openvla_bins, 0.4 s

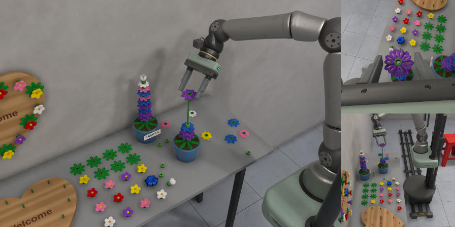R 65 -74 1206, -45 89 5, -78 -42 46, 57. Camera 1050, 1 -75 -66

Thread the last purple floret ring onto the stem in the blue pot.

128 135 134 128 128 128 118
